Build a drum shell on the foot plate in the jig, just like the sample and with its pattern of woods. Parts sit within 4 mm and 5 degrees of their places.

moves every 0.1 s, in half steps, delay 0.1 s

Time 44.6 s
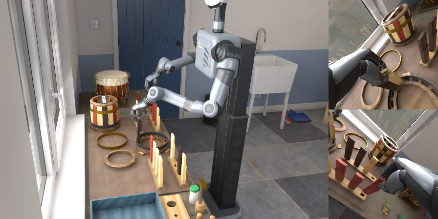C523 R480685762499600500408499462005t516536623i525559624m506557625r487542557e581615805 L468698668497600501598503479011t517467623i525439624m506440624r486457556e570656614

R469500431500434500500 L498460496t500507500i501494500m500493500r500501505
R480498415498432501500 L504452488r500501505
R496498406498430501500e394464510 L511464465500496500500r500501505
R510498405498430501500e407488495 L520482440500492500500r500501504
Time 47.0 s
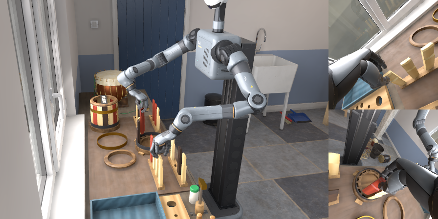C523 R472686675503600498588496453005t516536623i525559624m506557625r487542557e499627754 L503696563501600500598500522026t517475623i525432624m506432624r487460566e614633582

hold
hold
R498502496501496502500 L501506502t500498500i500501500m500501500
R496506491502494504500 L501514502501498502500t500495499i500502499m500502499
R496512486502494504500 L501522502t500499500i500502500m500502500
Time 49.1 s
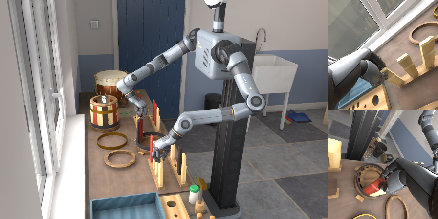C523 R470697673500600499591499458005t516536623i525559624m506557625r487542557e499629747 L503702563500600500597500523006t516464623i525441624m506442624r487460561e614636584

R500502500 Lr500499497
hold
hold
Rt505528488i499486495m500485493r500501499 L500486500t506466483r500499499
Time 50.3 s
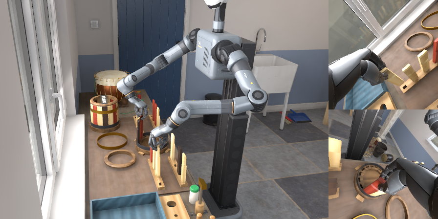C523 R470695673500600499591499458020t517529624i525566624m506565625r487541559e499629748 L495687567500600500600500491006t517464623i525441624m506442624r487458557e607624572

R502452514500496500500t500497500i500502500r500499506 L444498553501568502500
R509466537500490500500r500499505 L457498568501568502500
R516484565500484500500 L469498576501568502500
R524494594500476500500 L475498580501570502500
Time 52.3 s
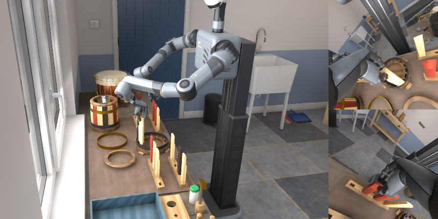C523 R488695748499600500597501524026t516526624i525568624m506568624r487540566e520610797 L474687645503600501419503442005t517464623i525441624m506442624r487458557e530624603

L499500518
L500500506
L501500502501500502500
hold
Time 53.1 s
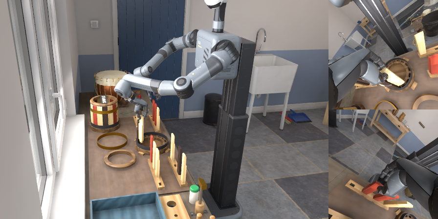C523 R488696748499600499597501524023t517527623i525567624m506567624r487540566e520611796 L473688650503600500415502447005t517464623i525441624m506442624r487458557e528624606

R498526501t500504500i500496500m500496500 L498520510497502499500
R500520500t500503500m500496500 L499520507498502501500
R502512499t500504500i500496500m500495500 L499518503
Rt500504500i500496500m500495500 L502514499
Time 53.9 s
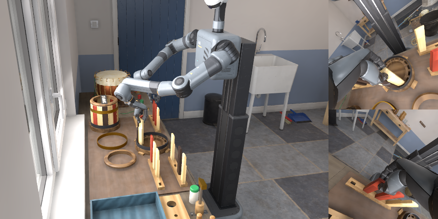C523 R488700748499600499597502524008t517533624i525559625m506557625r487540566e520614795 L473694651503600499415502448005t517464623i525441624m506442624r487458557e527625610

Rt502518494i499493497m500493496r500500498 L495502498
Rt504532486i499488494m500488493r500500497 L497506499
R500500500t505536482i499483493m500484491r500500497 L500510500
Rm500483491r500500497 L503516501t507467483i498520491r500499499
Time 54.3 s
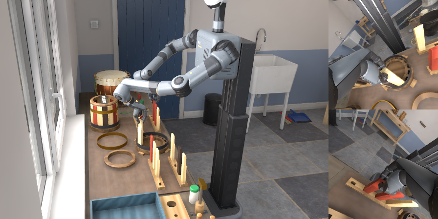C523 R488701748499600499597502524005t517536623i525559624m506557624r487540564e520614795 L472695650503600499415502448005t517464623i525441624m506442624r487458557e527625612

Ri499482493r500500497 L503518501
Rr500500497 L502516499
Rr500500497 L500514500
L500508500
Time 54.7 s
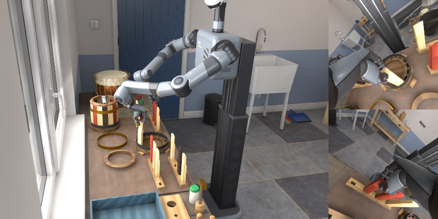C523 R488701748499600499597501524004t517537623i525558624m506557624r487540560e520614795 L472699650503600499415502448005t518464623i525441624m506443624r486457556e527626613

Rr500501498
hold
hold
Ri499482492r500501499
Lt504474489i499515494m500513494
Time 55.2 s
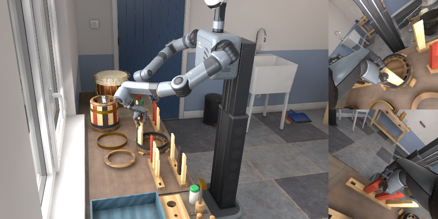C523 R488700748499600499597501524004t517536623i525558624m506557624r487542557e520614795 L472699651502600499415502448006t518464623i525441624m506443624r486457556e527626614

Lt501491497i500505498m500504498
Rr500501499 Lt500501500i500499500m500499500
Lt500501500i500499500m500499500
Lt500501500i500498500m500498500
Lt500501500i500498500m500498500
Lt500505500i501495500m500494500r500501502
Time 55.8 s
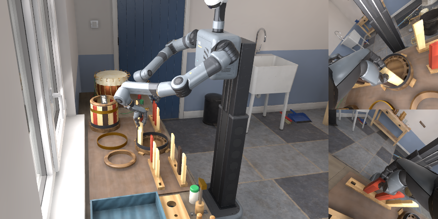C523 R488701748499600499597501524004t517536623i525558624m506557624r486543557e520614795 L472699650503600499415502448011t517467623i525439625m506440624r486457556e527626614

Lt500509500i501493500m500492500r500501505
Lt500507500i500495500r500501506
Lr500501505
Lr500501505
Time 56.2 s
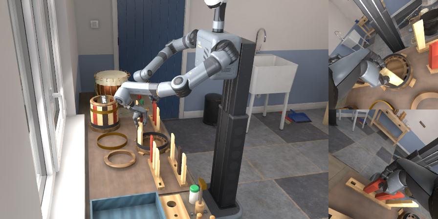C523 R488700748499600499597501524004t517536623i525558624m506557624r486543557e520614795 L472699650503600499415502448025t517474623i525432625m506432624r487458561e527626614

Lr500501504
hold
R500496500 Lr500500502
R500490500 L500498500r500500501
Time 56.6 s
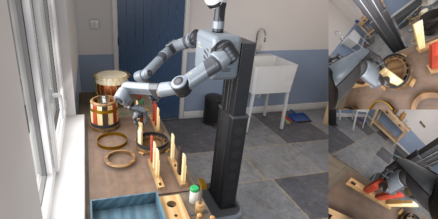C523 R488700748499600499597501524004t517536623i525558624m506557624r486543557e520614795 L472699650503600499415502448026t517475623i525432625m506432624r487460566e527626614

R500472500 L500488500
R499452498 L499474498
R496440495500504500500 L503458497500498500500
R494440490500510500500 L503452492500494500500
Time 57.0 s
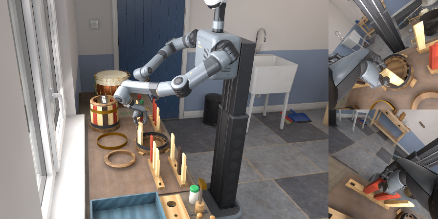C523 R487691748499600499597502523004t517537623i525558624m506557624r486543557e520609797 L472694650503600499415502447026t517475623i525432625m506432624r487460567e527625611

R483458475499526498500 L506466482500482500500e515496457
R474480459499540498500e481504486 L511484469499466498500
R469494435499552498500 L514496455499452498500
R472500416502562499500 L518498445502440499500
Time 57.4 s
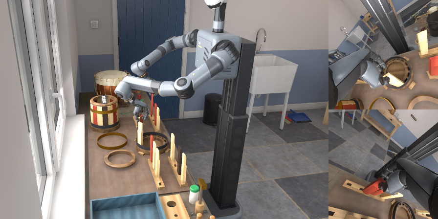C523 R482685739499600499600501495004t517537623i525558624m506557624r486543556e517609795 L474689645503600499430501429026t517475623i525432625m506432624r487460567e534626599

R483500401500566500500 L521500441503436501500
R495498394500564500500 L523500441500434500500
R505500392500564500500 L525498440500434500500
R507500391498566501500 L524498442500434500500
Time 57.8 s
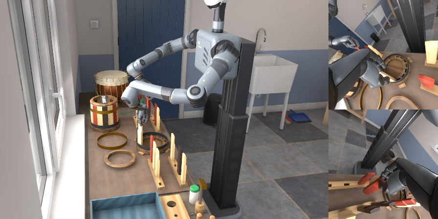C523 R480685716500600500586500449004t517537623i525558624m506557624r486543556e514616789 L479689632502600501472501404026t517475623i525432625m506432624r487460567e552630584

R509500392498566501500 L522500443500436500500
R512502393498564501500 L521500441498436501500
R514502392498566501500 L523500441498434501500
R514500392496566502500 L524500442500434500500
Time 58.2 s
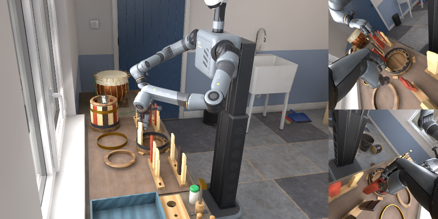C523 R482686693501600500552500414004t517537623i525558624m506557624r486543556e515624785 L484689620501600501521501402026t517475623i525432625m506432624r487460567e571631576

R515500390497566503500 L524500442500434500500
R513500391499566503500 L522500443500434500500
R509498390497564503500 L522500443500436500500
R504498390497564503500 L522502443500436500500
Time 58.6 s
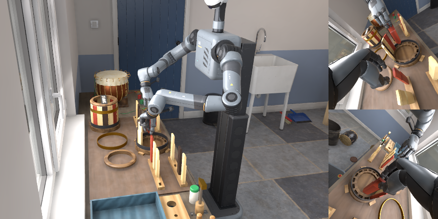C523 R484686673501600499511499401004t517537623i525558624m506557624r486543556e517635775 L488689609501600501561501421026t517475623i525432625m506432624r487460567e589629572

R497498393497564503500 L522502443497434499500
R492500402497560503500 L524500442497434499500
R486500419497548503500 L523500445500434500500
R481502439499534503500 L523504445500434500500
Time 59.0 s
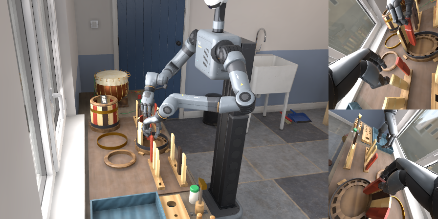C523 R483686651500600498467498406004t517537623i525558624m506557624r486543556e521647757 L493689596500600501592500460026t517475623i525432625m506432624r487460567e604630575

R482502462499518503500 L523514445497434499500
R487502479 L522524448497436499500
R494500492 L518530456499446498500
R499500498501500502500 L516532465499460498500
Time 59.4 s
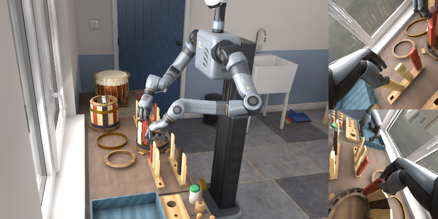C523 R480686643499600497456497410004t517537623i525558624m506557624r486543556e521649750 L497693583500600501599500511026t517475623i525432625m506432624r487460567e611638585

L510524478499476498500
L503512492498488501500
hold
hold
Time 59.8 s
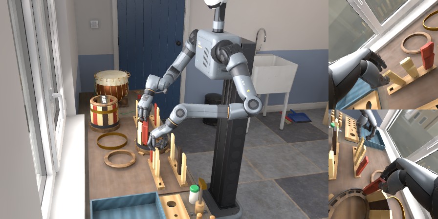C523 R480686643498600498456497410004t517537623i525558624m506557624r486543556e521649750 L499696581500600500597500523026t517475623i525432625m506432624r487460567e612641589

hold
R498502505t505533483i498481491m500483490 L500506500
R493506509497502499500 L500512500t500494499i500503499m500503499r500500499
R491514510 L500520500t500499500i500502500m500502500r500501500
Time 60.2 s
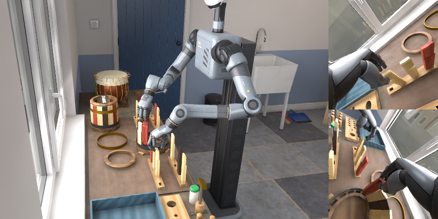C523 R479687644498600497455497411004t517536623i525558624m506557624r486543556e521649751 L499698581500600500597500523025t517474623i525433624m506433624r487460566e612641589

R493520509497502499500 L501524502502502499500t499497500i500504500m500504500r500500501
R496520506 L501520502m500503501r500500501
R499516503 L500510500500500500500t500495500i500504500m500504500
R500514500 L500504500t500497500i500504500m500504500
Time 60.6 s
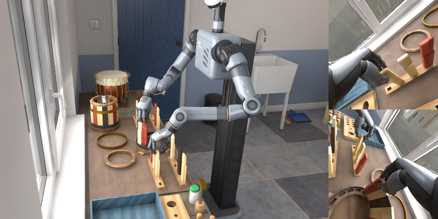C523 R478691645499600496454496411004t517536623i525558624m506557624r486543556e523649752 L499702581500600501598499522017t517470623i525437624m506437624r487460567e612642590

R502512499 Li500504500m500505500
R499506498 Lt500498500i500504500m500504500
R498502496 Li500504500m500505500
R497502497 Lt500497500i500505500m500505500
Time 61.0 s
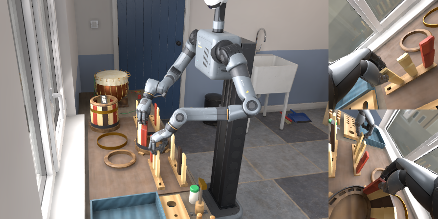C523 R478692645499600496454496411004t517536623i525558624m506557624r486543556e523649751 L499702581500600500598500522010t517468623i525441625m506442625r487460567e611642590

R497502497 L500500500t500499500i500501500m500501500
R498506496 Lt502484495i499507497m500506496r500500498
R499510498 Lt504470488i499513494m500512493r500500497
R501516502 Lt505464483i499517492m500516491r500500497
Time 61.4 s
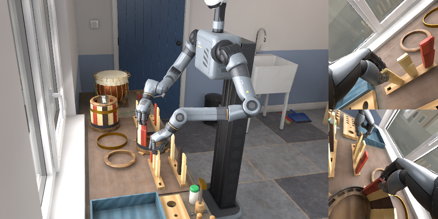C523 R477694644499600496454496411004t517536623i525558624m506557624r486543556e523650750 L499702581500600501598500522007t517467623i524443624m506444624r487460566e611642590

R502518504 Lt505466483i499518492r500500497
R501516502 Lt505466483i498519492m500517491r500500497
R500514500 Lr500500497
Li498520491r500500497
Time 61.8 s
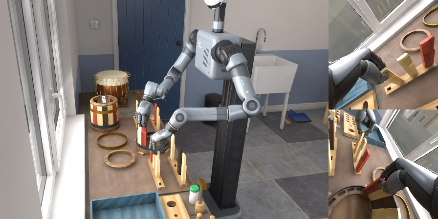C523 R477698644499600496454496411004t517536623i525558624m506557624r486543556e524650750 L499702581500600500598500522005t517465623i524443625m506444624r487460562e611642590

hold
Lr500499497
hold
Rt504526489i499486494m500487493
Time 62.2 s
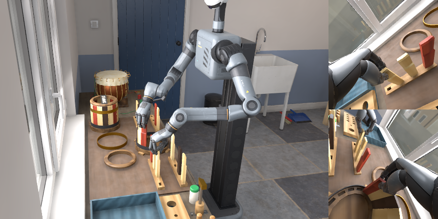C523 R477698644499600496454496411004t517536623i525558624m506557624r486543556e524650750 L499702581500600500598500522005t517465623i524443625m506444624r487459558e611642590

Rt501509497i500495498m500495498 L500494500r500499499
Rt500499500i500501500m500501500 L500484500
Rt500499500i500501500m500501500 L500460500
Rt500499500i500502500m500502500 L501440502500502500500
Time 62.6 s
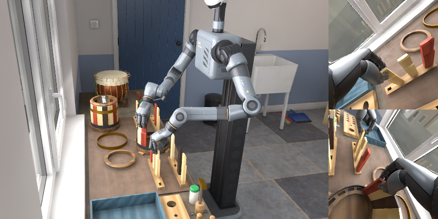C523 R477698644499600496454496411008t517534623i525560624m506558624r486543556e524650750 L499699581500600500598500522005t517465623i524443625m506444624r487458557e612641589

Rt500498500i500502500m500502500 L505436507499508498500
Rt500494500i501505500m500506500r500499502 L510448513499518498500
R500488500t500491500i501508500m500508500r500499505 L517468525500536500500
R500474500t500494500i500505500r500499505 L524488538500554500500
